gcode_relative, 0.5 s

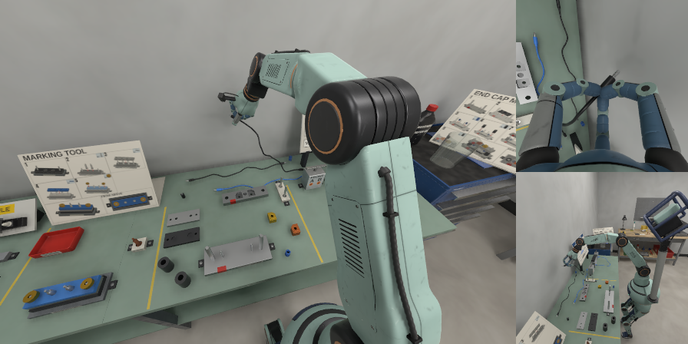R 698 107 333, 53 31 -79, 79 -53 32, 2, tips 0 -10 133, 5 3 129, -8 7 133. Base. Head -15 45. Camera 49 189 673, 68 -18 -71, -26 -97 0

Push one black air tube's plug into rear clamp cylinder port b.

G91 G1 X-22.4 Y-63.7 Z77.3 A0.6 B0.5 C-17.2 S0.0
M100 (middle) 1.0 -0.7 0.1
